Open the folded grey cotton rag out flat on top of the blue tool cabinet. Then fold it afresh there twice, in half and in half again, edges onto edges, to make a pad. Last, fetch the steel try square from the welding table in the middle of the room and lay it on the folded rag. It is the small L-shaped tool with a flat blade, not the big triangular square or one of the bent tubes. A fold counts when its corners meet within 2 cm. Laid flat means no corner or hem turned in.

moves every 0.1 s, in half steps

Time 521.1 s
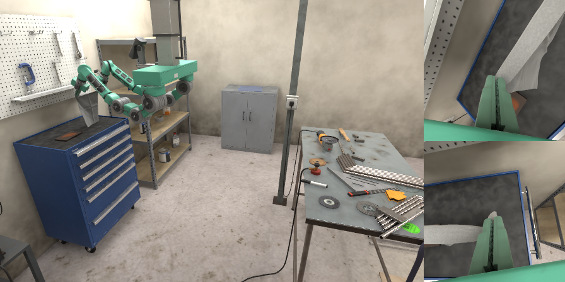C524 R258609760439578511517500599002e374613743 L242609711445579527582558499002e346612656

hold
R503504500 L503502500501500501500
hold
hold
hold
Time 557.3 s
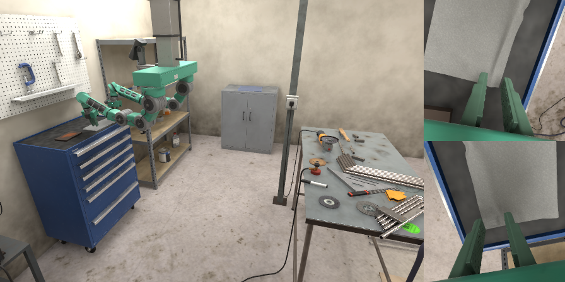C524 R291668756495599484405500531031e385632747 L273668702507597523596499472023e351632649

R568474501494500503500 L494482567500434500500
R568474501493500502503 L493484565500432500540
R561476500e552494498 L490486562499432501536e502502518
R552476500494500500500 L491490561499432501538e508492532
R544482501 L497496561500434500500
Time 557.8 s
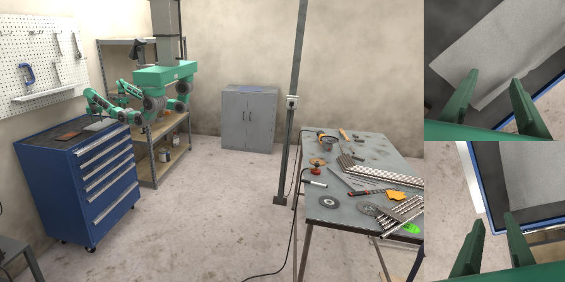C524 R307661756493598479405499531031e398633747 L271664718494597523596499528050e352632657

R535490501496500499500 L501504559501438501527
R523492500 L501510557501442501500
R514494500e517482497 L503514555500446500516e506500520
Re511482497 L504518554500448500500
L508520552500450500508
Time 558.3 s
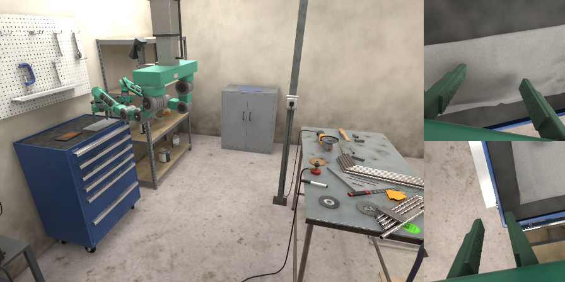C524 R313659756493597477405500531034e403631746 L271667733483597516567500575089e353630666

L508520552500448500500
L508520547500452500500
L506520531500470500500
L502518513
L500516500501500501500
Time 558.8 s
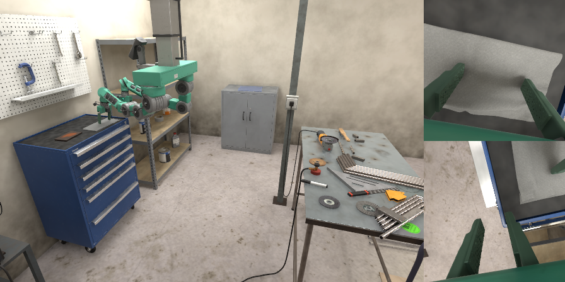C524 R313659757493597477405500531034e403631746 L273672743479597509540500592095e354625673

L499514496501508501500
L497510492500522500500
L493504487500534500500
L491504483500542500500
L493504482500544500500
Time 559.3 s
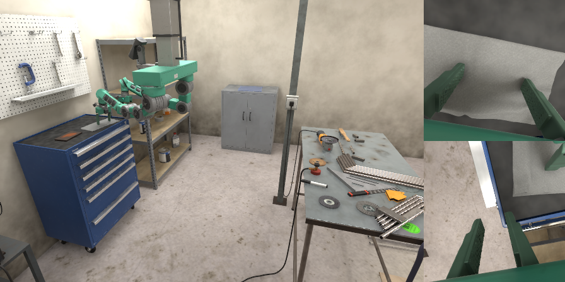C524 R313659757493597477405500531034e403631746 L271673741480597513555500584095e354628670

L494504483500546500500
L494504483500546500500
L494504483500546500500
L494504483499544499500
L494504483499544499500
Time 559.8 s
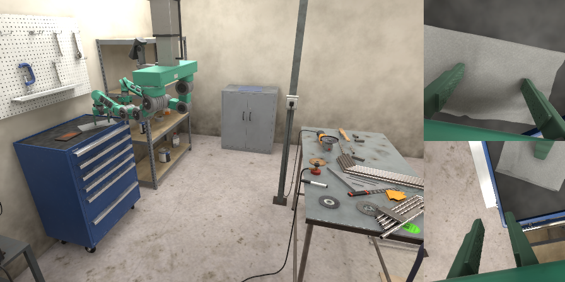C524 R313659757493597477405500531034e403631746 L270673737486597520583500556095e351628666

L494504483500546500500
L497504486500546500500
L503504491500544500500
L503504494500544500500
L504504496500546500500
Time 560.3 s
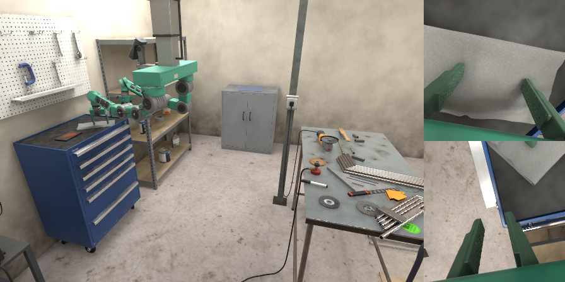C524 R313659757493597477405500531034e403631746 L269673734496597524598500517095e348625665

L503504494499546499500
L503504494499544499500
L503504494500544500500
Re500502500 L503504494500544500500e486452503
L503504494500546500500
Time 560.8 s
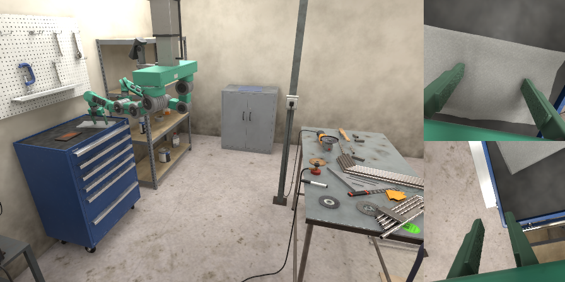C524 R313659756493597477405501531034e403631746 L270673733505597524598500479095e345616665

L501500493500542500496e485452505
L503484494500528500500e492478503
R497502497 L504468496500512500490
R481502482 L510460487500500500490
R465506467e477498492 L518470473500494500485
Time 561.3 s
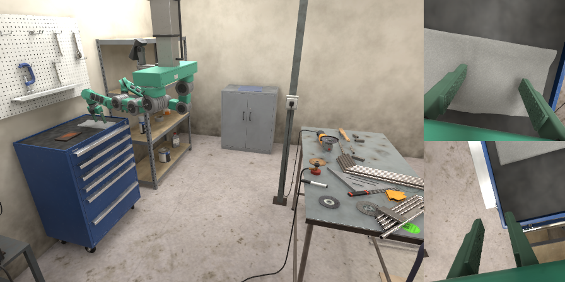C524 R312659755493597477405501531034e401632746 L270668731510597522591500459085e343611665

R452510451e467498488 L530480457499492499470
R435514438e454498484 L540486444500492500500
R421518427 L547490437500490500460
R416518420 L551492430499488499460
R428514431500500503500 L544490440499490499460
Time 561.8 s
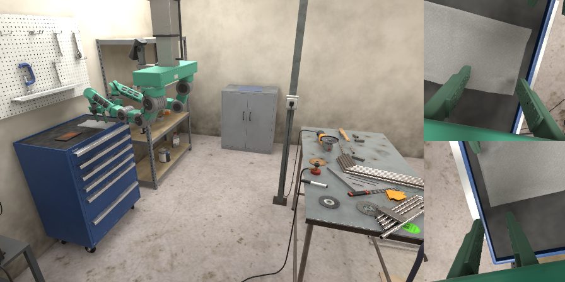C524 R298662741494597477405501531034e389630741 L279665719508597523594501466075e353630656

R458508460 L526496467500496497464
L510498490
hold
R499500501
Le489544509
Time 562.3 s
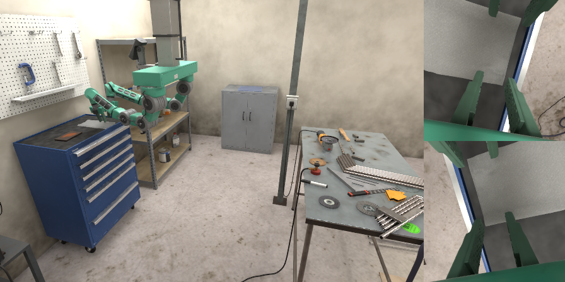C524 R290664734493597477405500531034e385630740 L284664713508597523595500469034e356633653

Le489546509
Le489546509
hold
hold
R500516494500500500497 L499516501
R498532487500502500493 L499532504
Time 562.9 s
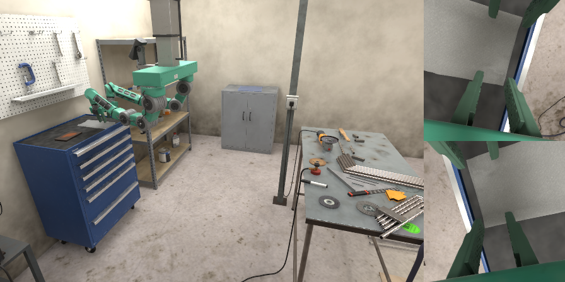C524 R290665734492597477405500531034e385630739 L284666714508597523595500469034e356633653

R498544482 L499542507500502500500
R498542482500502500492 L499540507
R498534487 L497534506
R498530493 L500528503
R499524496 L501524501
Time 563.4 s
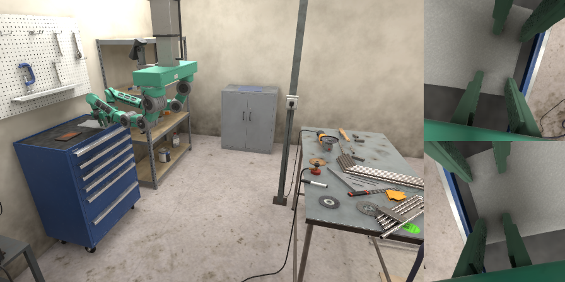C524 R290675730492597477405500532026e386636738 L284674715508597523595500468034e356637653

R499518499 L500518500
R500510500 L499510501500500500497
L499504501500502500496
L500504500500502500508
hold
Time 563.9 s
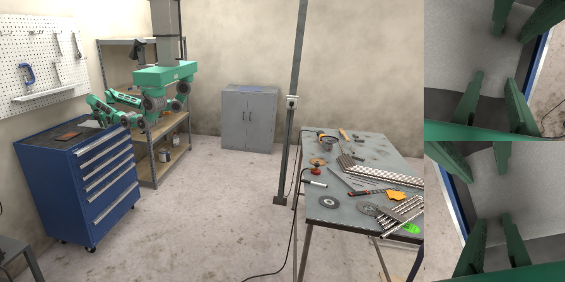C524 R290676730492597477405500532026e387637738 L283676715508597523594500467033e357638653

hold
hold
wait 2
R499506501500500500492 L497508500500500500490
R494510503500500500490 L494510503500500500490
R492510503500500500490 L492512503500500500490
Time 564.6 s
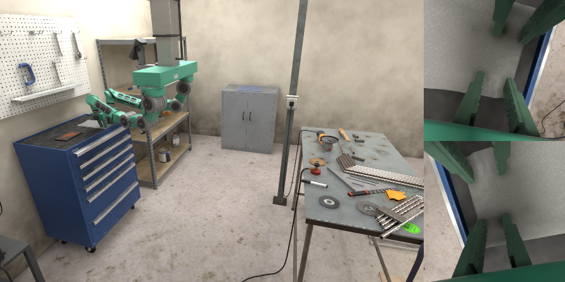C524 R289676730492597477405500532026e386636738 L283676715508597523594500467032e356638653

R494512503 L492514503
R496512501 L493514502500500500490
R496512501500500500490 L494514503499500501490
R494512503500500500492 L494514503497498500490
R494512503501500499494 L494514503499498499492
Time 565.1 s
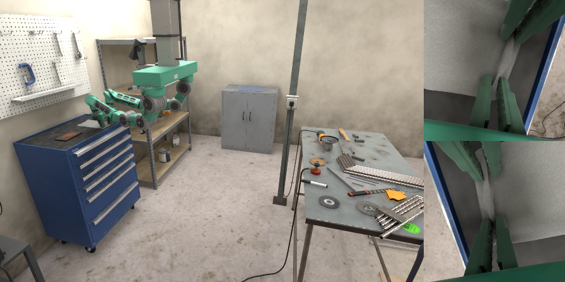C524 R287677731492597477405500532007e384635738 L280677717508597523595500468010e355636654

L496512501500500500494
hold
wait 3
R503508500 L503508497
R503500500 L503500497
R503488500 L503488497
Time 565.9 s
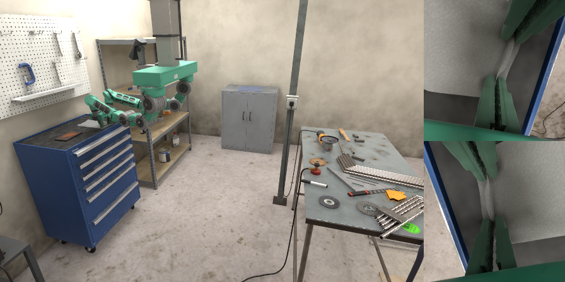C524 R286677731493597477405500532007e384635738 L280677717507597523595500467004e354636654

R503472500 L501472499
R500458500 L499458501
R499468501 L497468500
L500488500
hold
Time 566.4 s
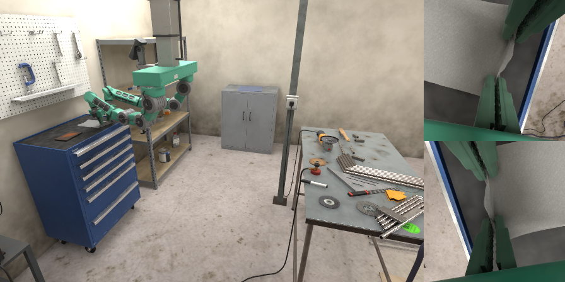C524 R287671731493597477405500532007e383632738 L280671717508597523595500467004e353633655

hold
hold
hold
hold
R493456504502500510500 L497458503503500508500
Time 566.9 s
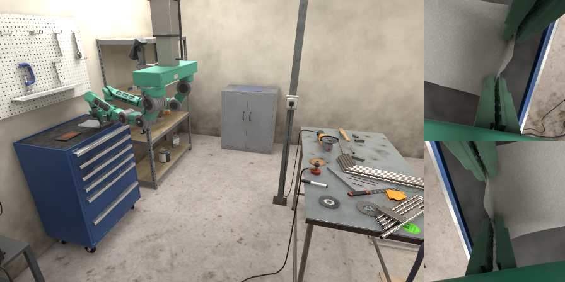C524 R287671731493597477405500532007e383632738 L280671717508597523595500467004e353633655

R487410507505500518500 L494416506506498517500
R483378512508498524500 L492386509509498522500
R487388510509498522500 L496394507507498521500
R497386503509498522500 L507392504508498524500
R511388497509498522500e518476493 L518392498508498524500e511496503
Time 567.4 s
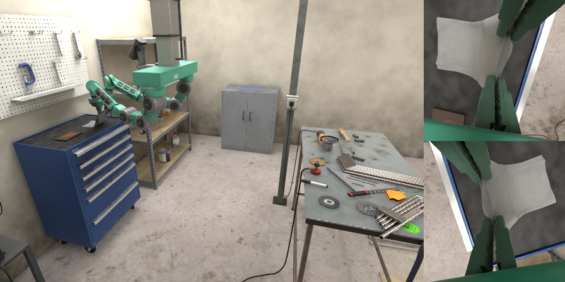C524 R284645733475595483407481530007e384627738 L279646718490595529593519470004e356630655

R528392491509500522500e514486494 L530394492507500521500e527488495
R538396487507500521500e513502493 L538396487507500521500e531484491
R544396484506500523500 L545398485507500521500e534484491
R549404483508500524500 L549402483508500524500
R563426480509500525500e563500483 L562426482508500524500e520500497
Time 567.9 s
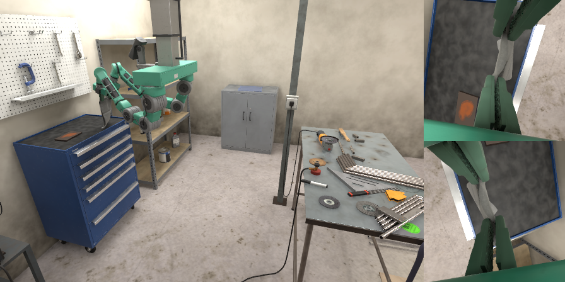C524 R293618730456589489413460528007e390626735 L289620715471589535588539472004e364628653

R574460474509500525500 L574460474509500525500e560542478
R566506477507500518500 L569508477506500520500
R546538484504500510500 L549540483504500513500
R520534494501500504500 L518534495
hold
